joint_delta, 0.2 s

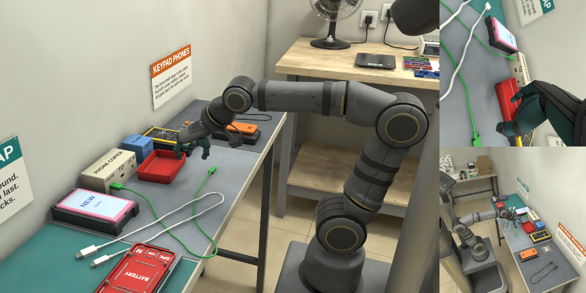R joints -9 -24 -7 118 -9 44 -25, 420 -19 914, 15 -35 -92, 92 38 1, 30, tips 12 10 105, 13 69 105, 5 37 62. Torso joints 304. Base. Camera 68 742 1377, 31 -83 -46, -94 -35 0

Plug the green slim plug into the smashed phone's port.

R584471574530392535694501t500499500i500500500m500500500 T499
